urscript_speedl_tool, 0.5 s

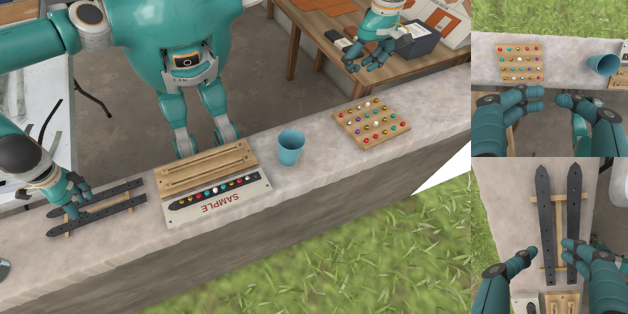R -419 608 286, 0 100 2, -37 -2 93, 36, tips 0 -27 146, 12 26 147, -12 26 147. L 290 433 554, 0 100 0, -93 0 -36, 14, tips 0 16 130, 12 -15 131, -12 -15 131. Base. Camera 679, -4 82 57, 100 5 0

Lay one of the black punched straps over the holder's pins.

speedl(in_tool([0.005, -0.001, 0.022, -0.01, 0.01, -0.03]), a=5) # right
rq_move(182) # right
set_thumb([0.000, 0.000, 0.000]) # right
set_index([0.000, 0.000, 0.000]) # right
set_middle([0.000, 0.000, 0.000]) # right
speedl(in_tool([0.000, 0.000, 0.000, 0.00, 0.00, 0.00]), a=5) # left
rq_move(228) # left
set_thumb([0.000, 0.000, 0.000]) # left
set_index([0.000, 0.000, 0.000]) # left
set_middle([0.000, 0.000, 0.000]) # left
set_base([0.000, 0.000, 0.000])
